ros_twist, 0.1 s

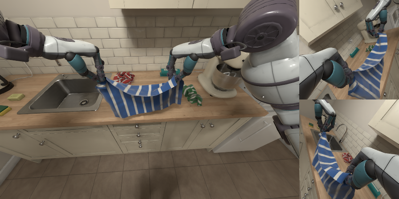R 539 -139 1226, 17 13 -98, 76 61 22, 0, tips 22 49 153, 30 67 155, 6 64 153. L 541 157 1240, 19 -13 -97, -76 60 -23, 0, tips 20 -50 153, 30 -60 154, 5 -63 154. Base. Head -5 45. Camera 194 -7 1451, 70 -6 -71, -9 -100 0

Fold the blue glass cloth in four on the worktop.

right_twist: {linear: {x: -0.087, y: 0.004, z: -0.059}, angular: {x: -0.27, y: 0.39, z: 0.22}}
right_gripper: {position: 0.000}
right_thumb: {thumb_x: 0.000, thumb_y: 0.000, thumb_z: 0.000}
right_index: {index_x: 0.000, index_y: 0.000, index_z: 0.000}
right_middle: {middle_x: 0.000, middle_y: 0.000, middle_z: 0.000}
left_twist: {linear: {x: -0.082, y: 0.009, z: -0.005}, angular: {x: 0.29, y: 0.30, z: -0.28}}
left_gripper: {position: 0.000}
left_thumb: {thumb_x: 0.000, thumb_y: 0.000, thumb_z: 0.000}
left_index: {index_x: 0.000, index_y: 0.000, index_z: 0.000}
left_middle: {middle_x: 0.000, middle_y: 0.000, middle_z: 0.000}
cmd_vel: {linear: {x: 0.000, y: 0.000}, angular: {z: 0.00}}
head: {pan: 0.00, tilt: 0.00}
